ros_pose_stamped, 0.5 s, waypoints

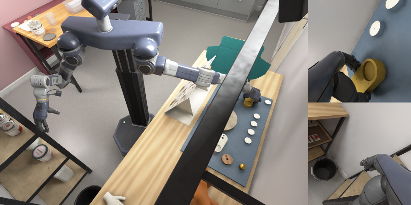R 405 -280 201, 0 0 -100, 100 0 0, 96, tips 15 -12 123, 21 106 124, 4 106 125, -13 107 122, -28 104 102. L -94 866 37, -41 15 -90, -34 -94 0, 49, tips 16 -13 125, 23 -76 125, 7 -77 125, -9 -41 58, -21 -40 52. Base. Camera 745 439 1021, -57 -18 -80, -22 97 -6
right_pose: {position: {x: 0.4048, y: -0.2804, z: 0.2013}, orientation: {x: -0.707, y: -0.707, z: 0.001, w: 0.001}}
right_gripper: {position: 0.0960}
right_thumb: {thumb_x: 0.0149, thumb_y: -0.0120, thumb_z: 0.1231}
right_index: {index_x: 0.0211, index_y: 0.1056, index_z: 0.1242}
right_middle: {middle_x: 0.0039, middle_y: 0.1063, middle_z: 0.1253}
right_ring: {ring_x: -0.0126, ring_y: 0.1067, ring_z: 0.1216}
right_little: {little_x: -0.0282, little_y: 0.1044, little_z: 0.1022}
left_pose: {position: {x: -0.0942, y: 0.8656, z: 0.0367}, orientation: {x: -0.960, y: 0.169, z: 0.221, w: 0.038}}
left_gripper: {position: 0.0489}
left_thumb: {thumb_x: 0.0156, thumb_y: -0.0126, thumb_z: 0.1246}
left_index: {index_x: 0.0233, index_y: -0.0762, index_z: 0.1253}
left_middle: {middle_x: 0.0068, middle_y: -0.0768, middle_z: 0.1254}
left_ring: {ring_x: -0.0095, ring_y: -0.0414, ring_z: 0.0576}
left_little: {little_x: -0.0213, little_y: -0.0404, little_z: 0.0524}
base: {forward: 0.0000, left: 0.0000, turn_left: 0.000}

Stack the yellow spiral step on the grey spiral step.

right_pose: {position: {x: 0.4050, y: -0.2808, z: 0.2011}, orientation: {x: -0.707, y: -0.707, z: 0.000, w: 0.001}}
left_pose: {position: {x: -0.0646, y: 0.8436, z: 0.1451}, orientation: {x: -0.968, y: 0.108, z: 0.225, w: 0.026}}
left_gripper: {position: 0.0341}
left_thumb: {thumb_x: 0.0171, thumb_y: -0.0446, thumb_z: 0.1170}
left_index: {index_x: 0.0217, index_y: -0.0588, index_z: 0.1214}
left_middle: {middle_x: 0.0061, middle_y: -0.0591, middle_z: 0.1203}
left_ring: {ring_x: -0.0100, ring_y: -0.0420, ring_z: 0.0564}
left_little: {little_x: -0.0210, little_y: -0.0405, little_z: 0.0523}
